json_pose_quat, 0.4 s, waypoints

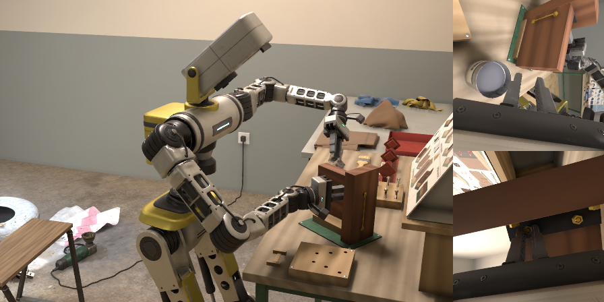R 454 182 968, 66 75 0, 0 0 -100, 12. L 336 405 1007, 21 -74 -64, -29 -67 68, 24. Base. Camera 880 -1400 1667, -45 83 -33, 88 47 0
{"right": {"position": [0.454, 0.182, 0.968], "rotation": [0.660, -0.662, 0.252, -0.249], "gripper": 0.012}, "left": {"position": [0.336, 0.405, 1.007], "rotation": [0.395, 0.901, -0.091, 0.156], "gripper": 0.024}, "base": [0.000, 0.000, 0.000]}

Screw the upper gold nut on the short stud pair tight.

{"right": {"position": [0.456, 0.183, 0.970], "rotation": [0.663, -0.648, 0.339, -0.161], "gripper": 0.027}, "left": {"rotation": [0.396, 0.901, -0.091, 0.156]}}
